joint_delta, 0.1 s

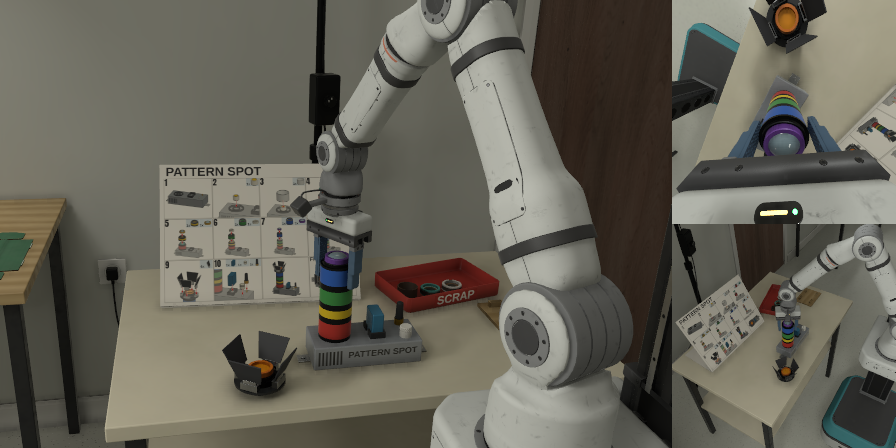R joints 73 27 111 0 41 73, 208 -470 165, 0 -1 -100, 56 -83 1, 66. Torso joints 531. Base. Camera 478 619 666, -22 -91 -34, -97 22 4

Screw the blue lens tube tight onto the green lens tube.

R500500500500500500460
